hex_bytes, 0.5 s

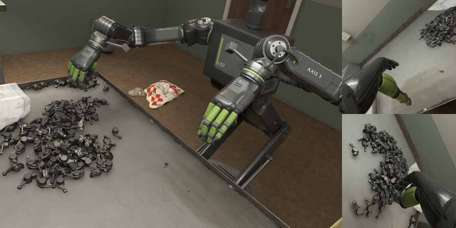R -255 501 982, -20 98 9, -38 1 -92, 13, tips 15 33 124, 21 61 126, 4 62 125, -12 56 122, -28 57 109. L 176 385 609, 0 100 0, 77 0 64, 96, tips 15 12 123, 21 -106 124, 4 -106 125, -13 -107 122, -28 -104 102. Camera 609, 7 51 86, 99 -14 0

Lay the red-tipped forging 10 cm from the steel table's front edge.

D979426B681180A801FFF8008008008008008008008008008008008008008008007FC802801800800800000800800800800800800800800800800800800800800800
